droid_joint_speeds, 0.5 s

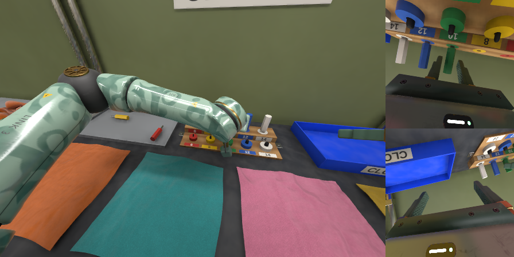R joints 137 73 -96 119 -116 59 -162, 645 -274 130, 74 34 -58, -37 93 8, 110. L joints 130 22 -102 108 68 -93 123, 699 42 73, 87 -4 -50, 4 100 0, 36. Torso joints 76. Base. Head 20 36. Camera 287 30 316, 76 28 -58, 34 -94 0

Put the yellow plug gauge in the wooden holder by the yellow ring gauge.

[0.00, 0.00, 0.00, 0.00, 0.00, 0.00, 0.00, 0.00, 0.13, 0.11, 0.06, 0.27, 0.26, -0.16, 0.04, 0.67, 0.000, 0.000, 0.000, 0.000, 0.00, 0.00]
